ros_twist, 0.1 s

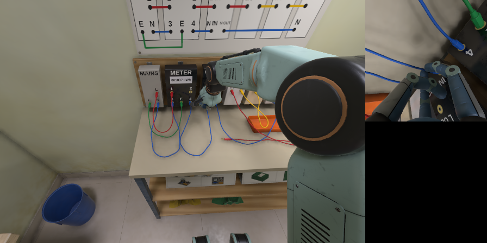R 614 60 77, 40 0 -92, 92 0 40, 14, tips 0 28 100, 8 0 141, -8 0 142. Base. Camera 75 205 535, 70 -4 -72, -6 -100 0

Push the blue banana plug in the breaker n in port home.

twist: {linear: {x: 0.067, y: -0.004, z: -0.009}, angular: {x: 0.00, y: 0.00, z: 0.00}}
gripper: {position: 0.014}
thumb: {thumb_x: 0.000, thumb_y: 0.000, thumb_z: 0.000}
index: {index_x: 0.000, index_y: 0.000, index_z: 0.000}
middle: {middle_x: 0.000, middle_y: 0.000, middle_z: 0.000}
cmd_vel: {linear: {x: 0.000, y: 0.000}, angular: {z: 0.00}}
